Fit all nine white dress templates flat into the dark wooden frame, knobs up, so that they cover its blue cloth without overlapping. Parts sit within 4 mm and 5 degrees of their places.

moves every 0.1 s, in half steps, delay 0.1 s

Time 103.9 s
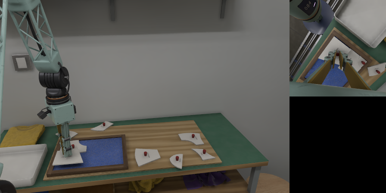C523 R414651460500600500440500580013e407460409

R499528502
R500522500
R499518502
R499512502
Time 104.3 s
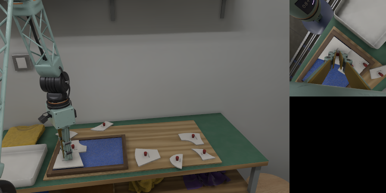C523 R414656460500600500440500580013e408462415

R498508499
R496504498
R496504498
R498502499500500500517
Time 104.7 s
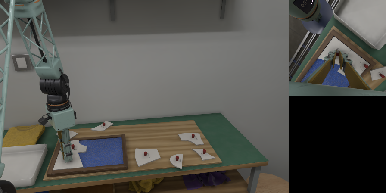C523 R413657460500600500440500580013e408463417

R500502500
hold
hold
hold
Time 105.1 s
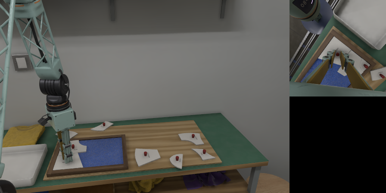C523 R413657460500600500440500580030e408463417

hold
hold
hold
R500486500
R502472501
